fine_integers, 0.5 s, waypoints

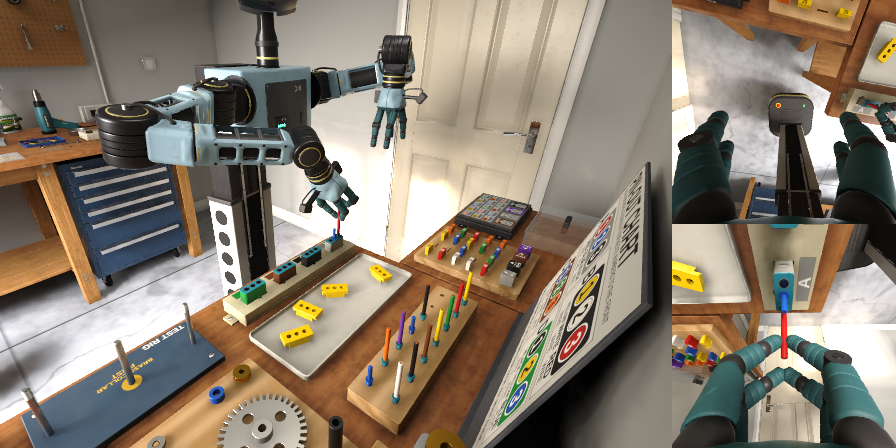R 382 -157 126, 10 57 -82, -98 18 0, 2, tips 19 -9 132, 19 9 132, -19 5 125, -19 -5 125. L 408 68 262, 0 0 -100, 0 -100 0, 112, tips 19 66 131, 19 -66 131, -19 -66 131, -19 66 131. Base. Camera 738 -850 482, -42 78 -46, 88 48 2
38221,-15736,12555,-16752,20170,5347,187,1894,-866,13207,1857,942,13239,-1857,498,12540,-1857,-533,12528,40754,6833,26152,-31394,7,31,11170,1855,6611,13104,1857,-6612,13102,-1857,-6612,13102,-1857,6614,13101,0,0,0

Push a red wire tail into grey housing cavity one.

38206,-15738,12554,-16716,20205,5323,3516,1891,-2572,13094,1857,2216,13219,-1857,-1202,11240,-1857,1267,11228,40740,6818,26176,-31400,13,19,11170,1855,6611,13104,1857,-6612,13102,-1857,-6612,13102,-1857,6615,13101,46,0,3
